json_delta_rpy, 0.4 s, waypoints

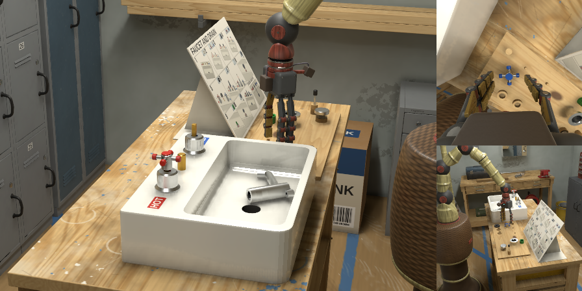R 478 167 938, 0 0 -100, 88 -48 0, 76. Base. Camera -470 1630 1606, 57 -73 -37, -79 -62 2

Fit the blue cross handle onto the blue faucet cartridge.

{"arm": {"position": {"x": 0.0, "y": -1.3, "z": -31.2}, "rotation": {"roll": -0.1, "pitch": 0.1, "yaw": -0.5}}, "base": {"forward": -0.1, "left": 0.2, "turn_left": 0.0}}
